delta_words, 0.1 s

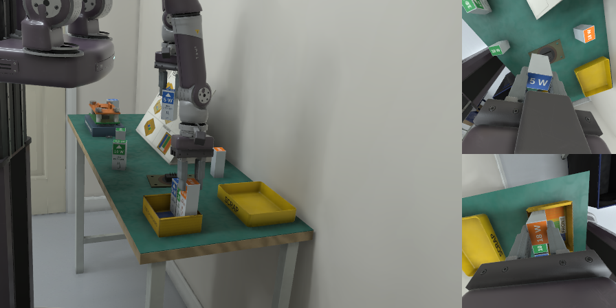R -55 447 1104, 4 99 -12, -91 -2 -42, 32. L -158 297 1472, 1 100 0, 96 -1 -28, 41. Base. Camera 1367, 3 31 95, 99 -10 0

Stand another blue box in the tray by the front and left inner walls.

R right 2 down 26 away 1 tipaway 0 close 2 L down 1 close 3 B500500500
